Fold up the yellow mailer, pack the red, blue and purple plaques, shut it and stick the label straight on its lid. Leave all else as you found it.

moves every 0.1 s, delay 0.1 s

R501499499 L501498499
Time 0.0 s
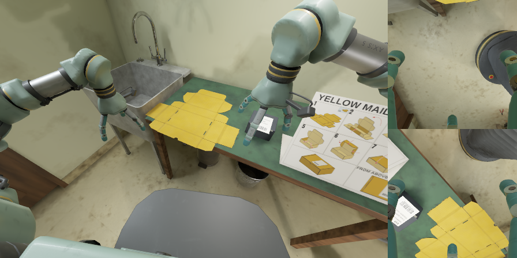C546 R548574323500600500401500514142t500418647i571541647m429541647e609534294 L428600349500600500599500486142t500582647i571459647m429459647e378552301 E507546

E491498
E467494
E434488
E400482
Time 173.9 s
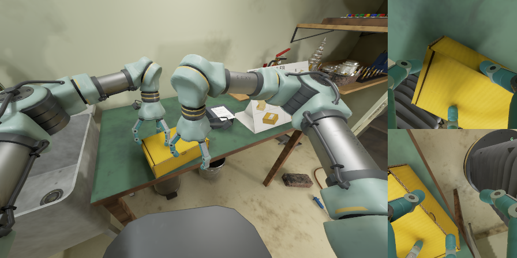C540 R500585320501600499451499413091t500447647i546526647m451526647e568538325 L462594346495597477505523597096t500553647i549472647m449472647e415540310 E493539

R515470501 Lt500502500m503500501
R511475502 L499500498
L497493499
L495485499t500501499m503499501
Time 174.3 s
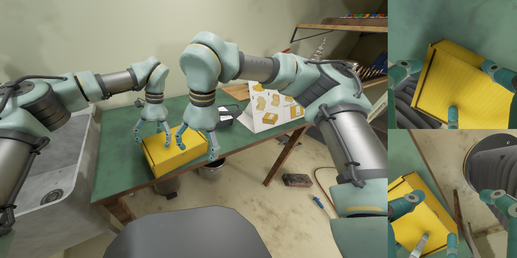C540 R505576321501600499451499413090t500447647i546526647m454526647e572532322 L462593346487598482506519598097t500555647i549472647m450473647e417537310 E493539

L495477499
L496476499t500501500m500500499
hold
hold
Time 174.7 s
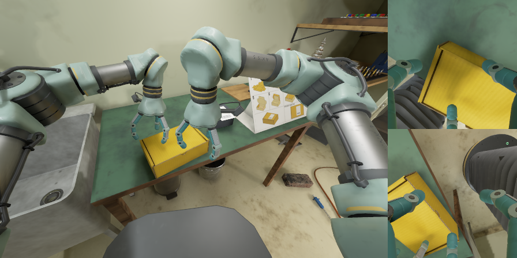C540 R506575321501600498451499413090t500447647i546526647m454526647e573531322 L461587346486597483506518598097t500556647i549472647m452472647e417533309 E493539

Lm499500500
hold
hold
L500498499501500500500
hold
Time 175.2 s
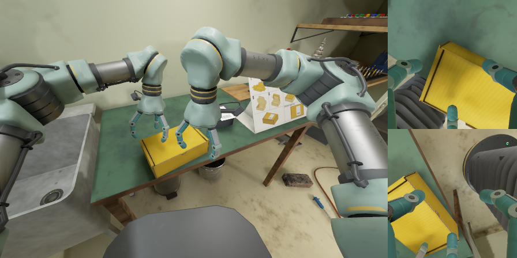C540 R505576321501600498451499413090t500447647i546526647m454526647e573531322 L460586346485597483506518598097t500557647i549472647m451472647e417531308 E493539

R499498499
R498498499
hold
L500499498
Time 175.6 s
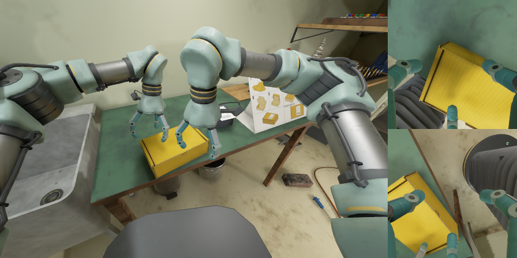C540 R505575321501600498451499413090t500447647i546526647m454526647e573530322 L460586347485598483506518598097t500557647i549472647m451472647e417531308 E493539

hold
hold
hold
R504499504503494500500t500503500i498499500m503499500 L497497498499501498500t500497500i497501500m502501500
R509499510506487499500t500504500i496498500m505498500 L493495496498503496500t500493500i491505500m509505500
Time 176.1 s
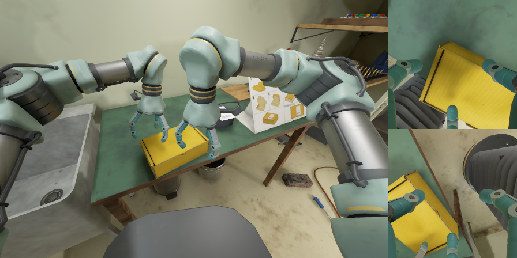C540 R505575321501600499451499413090t500447647i546526647m454526647e573530322 L460586346485598483506518598097t500556647i549472647m451472647e417531308 E493539

R516498518510478499500t500503500i498499500m503499500 L489491493497507493500t500497500i497501500m503502500
R522497523514470499500t500502500i497499500m503498500 L487488490497509490500t500498500i496503500m504503500
R526497527516465499500t500508499i490495499m510494499 L486485488497511488500t500498500i498501500m502501500
R528497529517463499500t500505500i496498500m504497500 L487485488497512487500i496503500m504502500
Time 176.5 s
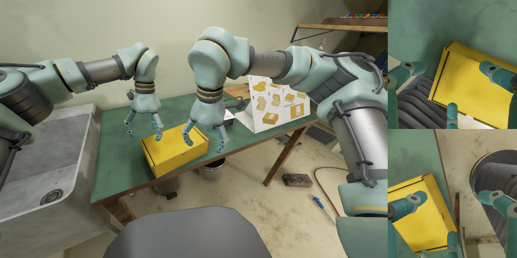C540 R510575327501599510474510404082t500451647i542525647m458524647e577528320 L457583344492598481515520597086t500552647i544475647m456475647e413531307 E493539

R528497530517463498500t500505500i496497500m504498500 L487487488497513487500t500496500i496502500m504502500
R528497531518462498500t500503500i496497499m504498500 L488490488497513486500t500495500i496502500m504502500
R528497531518463498500t500509499i488493498m511494498 L488493487497514485500t500495500i496502500m504502500
R528498531518463497500t500505500i496498500m504498500 L488496487497514484500t500495500i496502500m504503500
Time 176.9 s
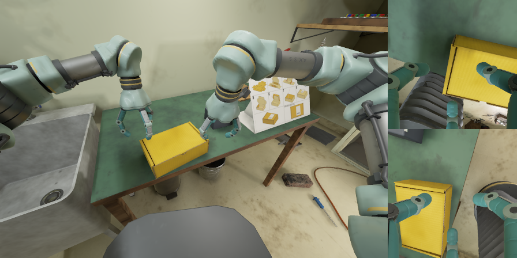C540 R519574338494596528516529406066t500458646i535520646m465520646e590527314 L453580341504597478531520593076t500547647i539477647m461477647e404531303 E493539

R527500531519465494500t500504501i498499501m502499501 L490497489498513486500t500495500i496503500m504503500
R526502532520467490500t500502500i497498500m503498500 L492498492499510489500t500495500i496503500m504503500
R526504532521468487500t500502500i498499500m502499500 Lt500495500i496503500m504502500
R526505533522469486500t500503499i496498499m504498499 Lt500495499i494503499m506503499
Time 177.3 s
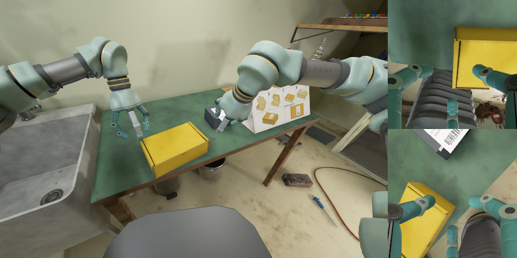C540 R528575349487589544552544427054t500464646i530517646m470517646e602530308 L450579338515595474547516587065t500541647i535480647m465480647e397534300 E493539

R526505533523469485500t500509498i490495497m509495497 Lt500485496i481510494m519510494
R526505533524469485500t500504501i497498501m503498501 L500499498t500495500i496502500m504502500
R526505533524469485500t500503501i498499501m502499501 Lt500497501i499500501m501501501
R526505533523470485500t500502501i499499502m501499502 Lt500496500i495503500m505503500
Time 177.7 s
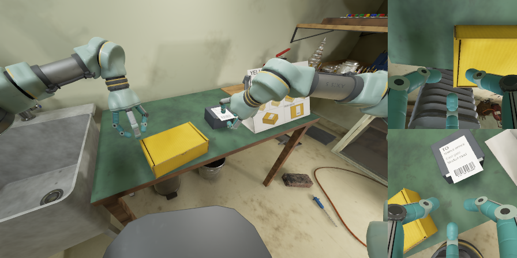C540 R536576361482578560580547463042t500470646i524514646m476514646e611534303 L450579337516595474548515586042t500531645i524486645m476486645e396534299 E493539

R522504528520474487500t500505500i497498500m503498500 Lt500484495i480511492m520511492
R518503522516480490500t500505500i496497500m504498500 Lt500498500i499501500m501501500
R511501513510488494500t500505500m504498500 Lt500490497i489506496m511506496
Rt500503499i495497498m505497498 Lt500506503i510494505m490494505
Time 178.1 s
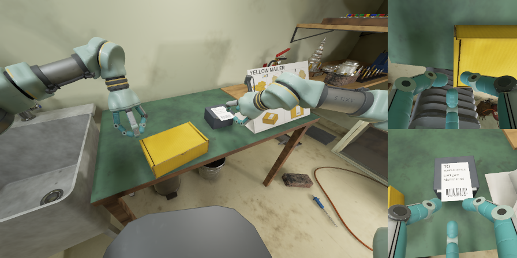C540 R543578370474567569592539497034t500475646i522512646m478513646e619541296 L450579337516595474548515586025t500523644i516490643m484491643e396535299 E493539

Rt500508497i488494495m511493495
Rt500503499i496498499m503498499
R499499499t500507498i492496497m508496497
Rt500496502i506503503m494503503
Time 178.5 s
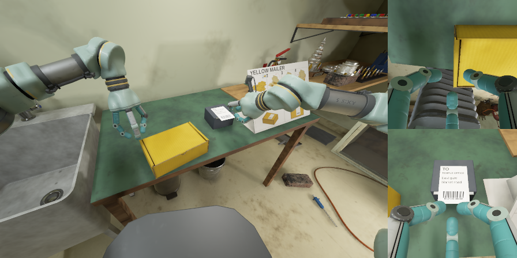C540 R544578372473566571593538500019t500480645i514508644m485508644e621543295 L450579337516595474548515586038t500527646i523486647m477486647e396535299 E493539

Rt500496502 Li501500500
Ri507504503
hold
hold
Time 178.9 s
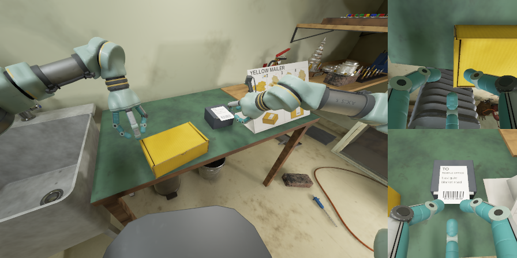C540 R544578372473566571593538500029t500477646i519511646m480511646e621543295 L450579337516595474548515586040t500528647i524486647m476486647e396535299 E493539

hold
hold
R499498499 L498499499
hold
hold
R499498499 L499499499
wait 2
R499506502501500500500t500502499i497498499m503499499
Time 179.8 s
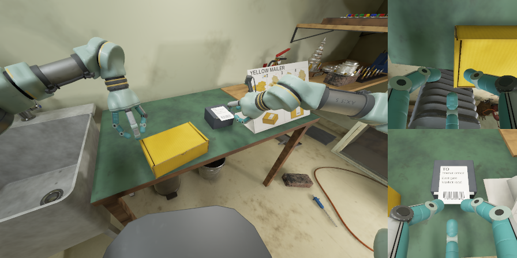C540 R544578372473566570593538500029t500477647i520511647m480511646e621543295 L450579338516595474548515586040t500528647i524486647m476486647e396534299 E493539

R498515506502500501500t500507498i492495497m508496497
R497527511503500501500t500503499i497498499m503499499
R497534514504500501500t500499501i502501501m498501501
R496534516504500501500m496502502
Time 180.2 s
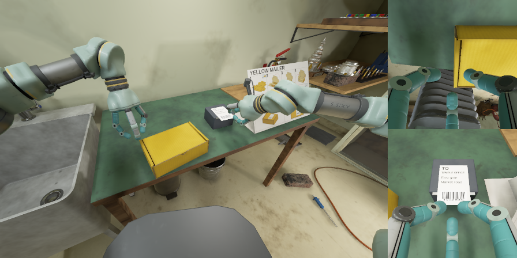C540 R544582374473564572592538501019t500482645i515508645m485509645e621545296 L450579338516595474548515587040t500528647i524486647m476486647e396535299 E493539

R495527516
R493516517
R492507518t500499500
R492502517
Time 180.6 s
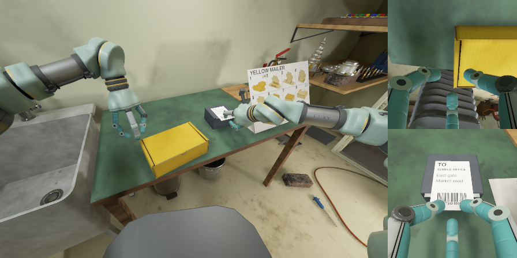C540 R542592379472562574592539502027t500479647i519511646m481511646e618551299 L450579338516595474548515586040t500528647i524486647m476486647e396534299 E493539

R494500513
R496499507
R498497502t500501500
Rt500505499i494497498m506497498
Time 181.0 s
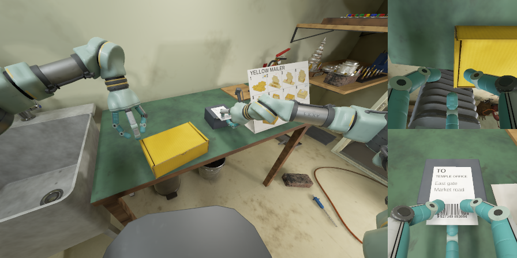C540 R540593384472562574592539502027t500478647i519511646m481511646e615552302 L450579338516595474548515586040t500528647i524486647m476486647e396534299 E493539

R500495498t500503500i497499500m503499500
R500495498i499499500m501499500
R500495497t500503499i496498499m504497499
R500495497t500503500i498499500m502499500
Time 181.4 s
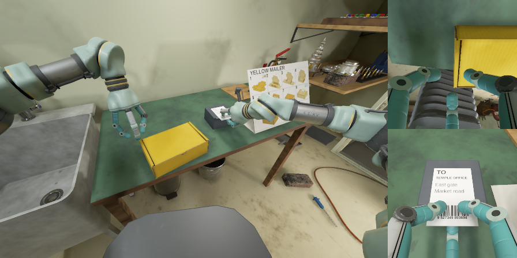C540 R540592384472562574592539502021t500481646i516509646m484509646e615552302 L450579337516595474548515586040t500528647i524486647m476486647e396534299 E493539

R501495497t500504501i497498501m503498501
R501495497t500503501i498499501m502499501
R500495497t500504500i497498500m503498500
hold
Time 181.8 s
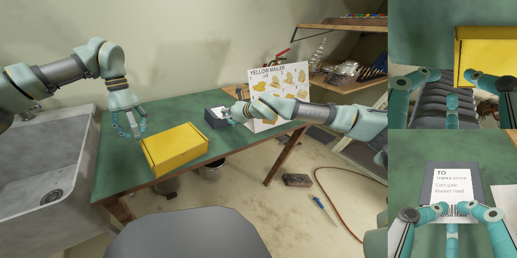C540 R540591384472562574592539502014t500485647i513508647m487507647e616551302 L450579338516595474548515586040t500528647i524486647m476486647e396535299 E493539

R500496498t500505498i494496497m506497497
Rt500502500i498499500m502499500
Rt500504501i497498501m503498501
Rt500503501
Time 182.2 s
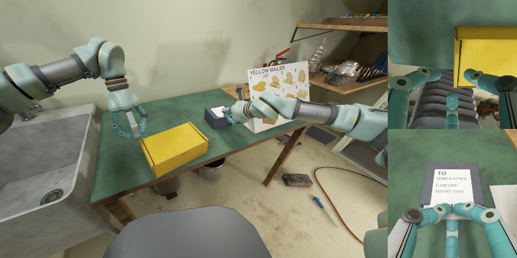C540 R541590383472562574592539502004t500490646i509505645m491505645e616551302 L450579338516595474548515586040t500528647i524486647m476486647e396535299 E493539

Rt500505500i497498501m503498501
Rt500505500i495498500m500500499
Rt500507496i492496495m509495495
Rt500512492i485492489m516491489
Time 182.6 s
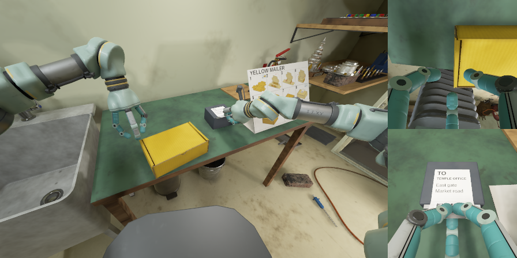C540 R541590383472562574592539502002t500492648i507504648m491505648e616551302 L450579338516595474548515586040t500528647i524486647m476486647e396535299 E493539

R499499499t500516489i481489484m522488485
hold
hold
Rt500514492i483491488m518490488
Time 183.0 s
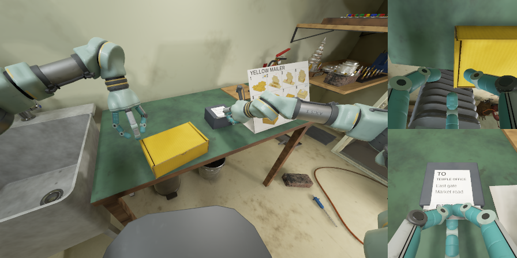C540 R541590383472561574592539502000t500494646i506503646m493504646e616551302 L450579338516595474548515586040t500528647i524486647m476486647e396534299 E493539

Rt500515491i481490487m520489486
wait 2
R500495496
R501491494e500493499
R503483489499500500500
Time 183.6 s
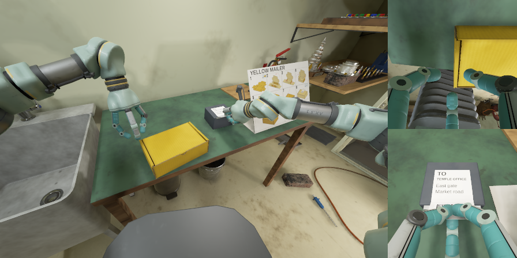C540 R541590383472561574592539502000t500494646i506503646m493504646e616551301 L450579337516595474548515586040t500528647i524486647m476486647e396534299 E493539

R505474484
R508465478497500499500t500511494i487493491m513492491
R510459473496500498500
R510455467494500497500
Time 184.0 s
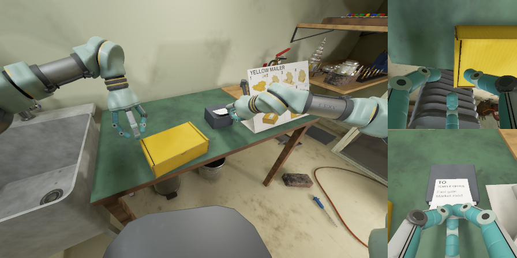C540 R542582378472563573592539501000t500494646i506503646m493504646e618546299 L450579337516595474548515586040t500528647i524486647m476486647e396534299 E493539

R505456464493499497500m514492491
R487464466494498497500
R465476470495496498500i486492491m515491491
R445487475497495499500i487493491m514492491e466476526
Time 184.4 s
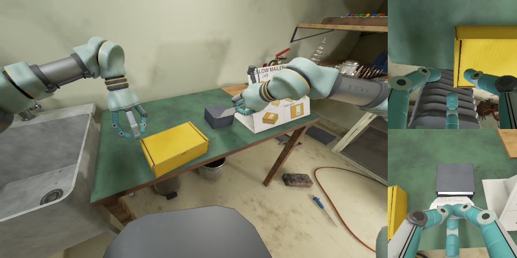C540 R542569367473568568593536500000t500494646i506503646m493504646e620538294 L450579338516595474548515586040t500528647i524486647m476486647e396534299 E493539

R433493478498494499500
R428496479499494499500
R426498478499494500500
R426498478500494500500
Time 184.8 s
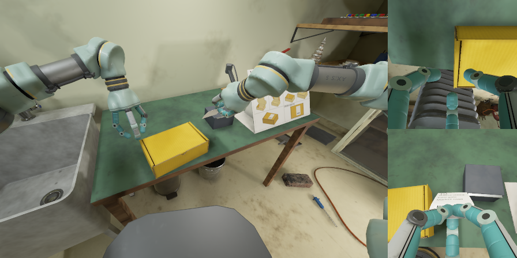C540 R521567360470570564594535505000t500494646i506503646m493504646e609530303 L450579338516595474548515586040t500528647i524486647m476486647e396534299 E493539

R425498479500493500500
R425498479500493500500
R427498480499493500500
R438498482
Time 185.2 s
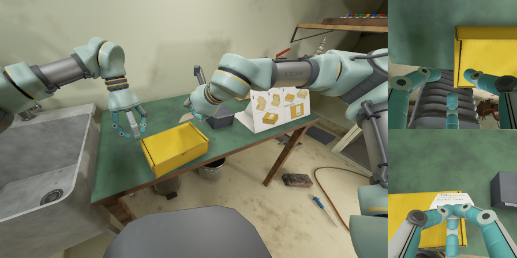C540 R497567354466571562593535512000t500494646i506503646m493504646e590525314 L450579338516595474548515586040t500528647i524486647m476486647e396534299 E493539

R451498486500496500500
R470498490
hold
R497499497500499501500
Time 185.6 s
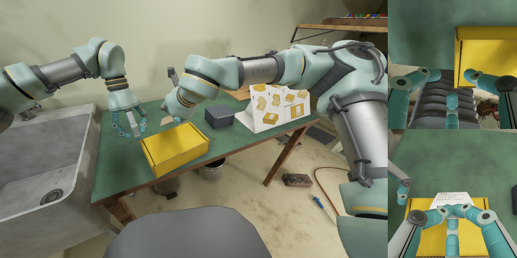C540 R481567350463571560593535515000t500494646i506503646m493504646e574522319 L450579337516595474548515586040t500528647i524486647m476486647e396534299 E493539

R500499499
R501499499
hold
hold
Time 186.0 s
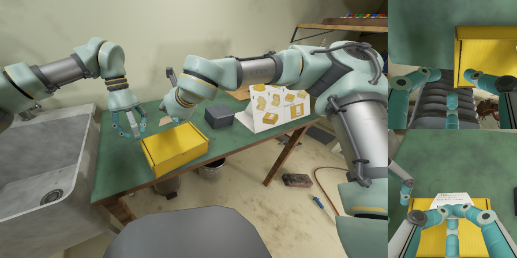C540 R481567350462571560592535516000t500494646i506503646m493504646e573523319 L450579337516595474548515586040t500528647i524486647m476486647e396534299 E493539

hold
R502499499
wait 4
R502503497
R504508494
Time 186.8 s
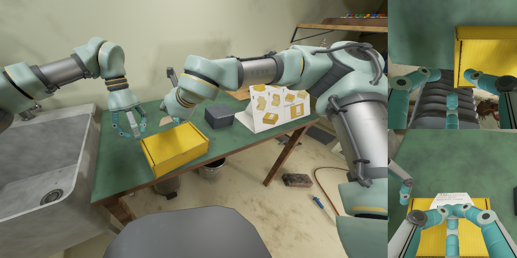C540 R481567350462571560592535516000t500494646i506503646m493504646e573523319 L450579338516595474548515586040t500528647i524486647m476486647e396534299 E493539

R507516490
R509521487
R511525485e507511502
R511526484 L502499500
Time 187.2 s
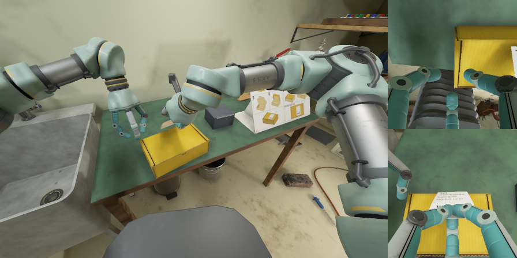C540 R483571348462571560592535516000t500494646i506503646m493504646e574525320 L450579338516595474548515586040t500528647i524486647m476486647e396534299 E493539

R511527483 L509499504
R510527483 L518500509
R510527485 L532501517
R509527486 L543502524
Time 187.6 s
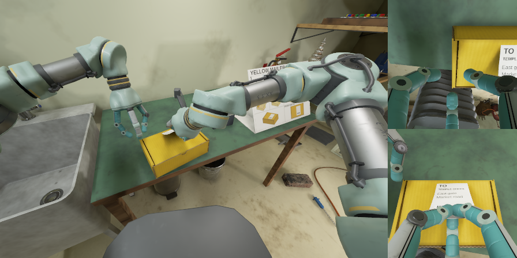C540 R486580343462571560592535516000t500494646i506503646m493504646e576528320 L452579339516595474548515586040t500528647i524486647m476486647e398534300 E493539

R508524489 L549503528
R506519491 L550505529500500500500
R504511494 L545511525
L537518520
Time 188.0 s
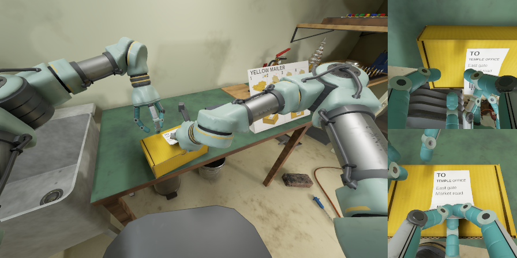C540 R488588339462571560592536516000t500494646i506503646m493504646e576533321 L466580347516595474548516586040t500528647i524486647m476486647e413534308 E493539

L527524513
L519525509
L511524504
L505521501
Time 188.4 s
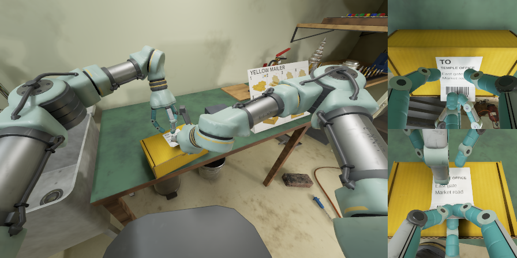C540 R489590338462571560592536516000t500494646i506503646m493504646e576534322 L477587353516595473548516586040t500528647i524486647m476486647e425538312 E493539

L501516499
L500512498
Rt500512493i485491490m516490489 L499512498t500502501
Rt500514492i483490488m518489488
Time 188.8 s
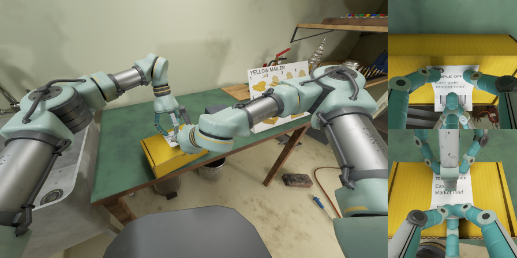C540 R489590338462571560592535516000t500494646i506503646m493505646e576534322 L478591354517595475548515587038t500526646i523485646m476486647e426541313 E493539

Rt500515491i481489487m519488486 Lt500504502
Li503502502
Lt500505503
Li504502502
Rt500508496i490494494m510494494 Lt500506503i504503502
Rt500501500i499500500m501500500 Lt500507503i505503502
Rt500498500i501501500m499501500
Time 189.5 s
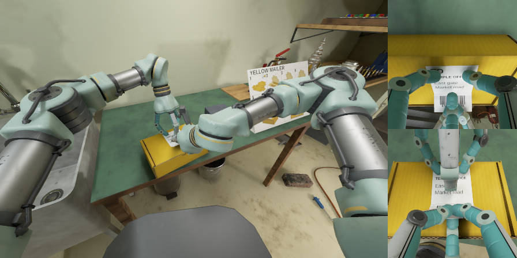C539 R489590339462571560592535516000t500494646i506503646m493504646e576534322 L478591355517595475548514587037t500525646i522485646m476486647e426541313 E493539

R499498499t500497500i502501500m498501500 Lt500508503i506503502
Rt500496499i503502499m497501499 Li506503502
Rt500493499i506503499m494503499 Lt500508503
Rt500494500i506503500m493502499 Lt500509503i507503502
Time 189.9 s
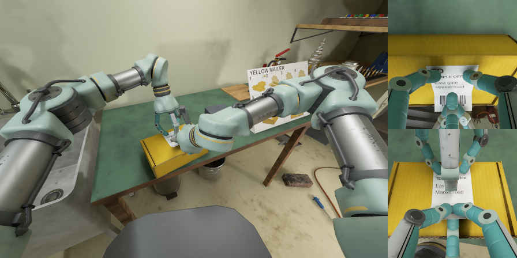C539 R489590339462571560592535516004t500490646i508505646m490507647e576534322 L478591355517595475548514587038t500526646i522485646m476486647e426541314 E493539

Rm494502500 Li507504502
Rt500498501m495501500 Li508504503
Lt500510504
R501499497
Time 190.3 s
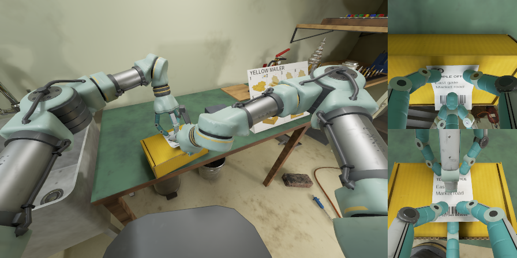C539 R489590339462571560592536516016t500484647i514507646m486509646e576534322 L478591355517595475548514587038t500526646i522486646m476486647e426541314 E493539

R503499495499500499500 Li509503503
R506498491497500498500t500497500i502502501m493501501 Lt500510503i509503502
R508496487496500497500 Lt500511503i510503502
R511495482494500496500t500496500i504503501m492502500
